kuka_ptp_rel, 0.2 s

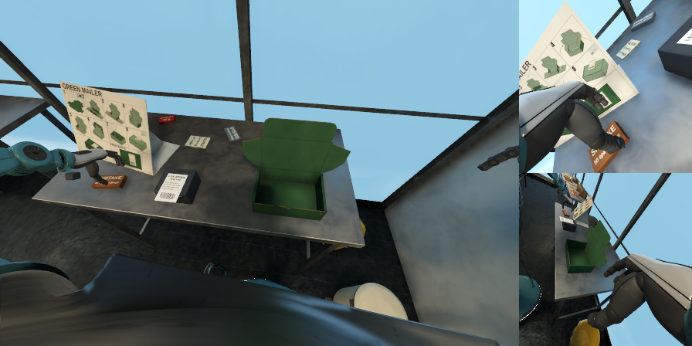R joints 31 82 -7 95 118 -89 -34, 376 -420 336, -15 16 -98, 64 77 3, 47, tips 11 2 123, 21 96 126, 4 32 70. L joints 29 92 -62 80 122 -18 -32, 385 617 89, 2 2 -100, -100 -2 -2, 71, tips 15 -4 124, 21 -90 125, 4 -90 125. Torso joints 408. Base. Head 11 53. Camera 110 14 596, 59 11 -80, 19 -98 0

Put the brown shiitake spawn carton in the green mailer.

R: PTP_REL {A1 4.13, A2 1.13, A3 0.00, A4 -9.49, A5 -0.05, A6 -7.49, A7 -1.14}
R: GRIP(46.8)
L: PTP_REL {A1 1.12, A2 -4.37, A3 1.52, A4 -13.61, A5 3.50, A6 -5.39, A7 -0.64}
L: GRIP(71.0)
